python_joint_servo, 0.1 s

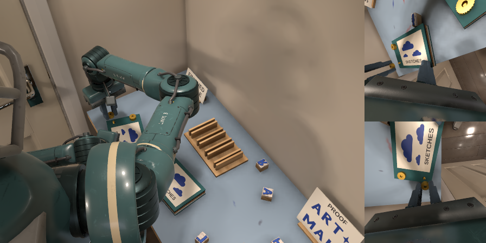R joints 76 22 -90 70 -101 80 -164, 546 -119 59, 0 0 -100, -54 84 0, 18. L joints 46 -3 -83 92 12 -86 -23, 410 -139 38, 56 -16 -82, -76 29 -58, 0. Torso joints 458. Base. Camera -301 -312 978, 65 -2 -76, -7 -100 -4
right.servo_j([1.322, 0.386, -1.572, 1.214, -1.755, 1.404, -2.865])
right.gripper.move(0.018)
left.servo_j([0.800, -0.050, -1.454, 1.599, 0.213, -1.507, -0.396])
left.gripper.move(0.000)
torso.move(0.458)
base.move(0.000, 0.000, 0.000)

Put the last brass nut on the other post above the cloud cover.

right.servo_j([1.311, 0.420, -1.578, 1.265, -1.763, 1.394, -2.845])
right.gripper.move(0.010)
left.servo_j([0.799, -0.049, -1.455, 1.593, 0.217, -1.505, -0.398])
